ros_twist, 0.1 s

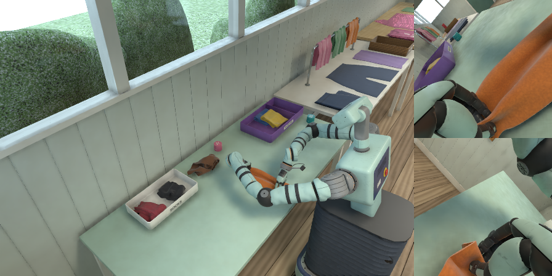R 379 177 27, 0 5 -100, 3 100 5, 5, tips 13 33 103, 17 50 105, 4 51 105. L 599 182 25, 0 -5 -100, -1 100 -5, 5, tips 13 -33 102, 17 -51 105, 3 -51 104. Base. Camera -122 1302 1267, 54 -60 -59, -76 -64 -5

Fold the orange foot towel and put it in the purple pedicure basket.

right_twist: {linear: {x: -0.004, y: -0.017, z: 0.093}, angular: {x: 0.00, y: 0.00, z: 0.00}}
right_gripper: {position: 0.000}
right_thumb: {thumb_x: 0.000, thumb_y: 0.000, thumb_z: 0.000}
right_index: {index_x: 0.000, index_y: 0.000, index_z: 0.000}
right_middle: {middle_x: 0.000, middle_y: 0.000, middle_z: 0.000}
left_twist: {linear: {x: -0.001, y: -0.013, z: 0.087}, angular: {x: 0.00, y: 0.00, z: 0.00}}
left_gripper: {position: 0.000}
left_thumb: {thumb_x: 0.000, thumb_y: 0.000, thumb_z: 0.000}
left_index: {index_x: 0.000, index_y: 0.000, index_z: 0.000}
left_middle: {middle_x: 0.000, middle_y: 0.000, middle_z: 0.000}
cmd_vel: {linear: {x: 0.000, y: 0.000}, angular: {z: 0.00}}
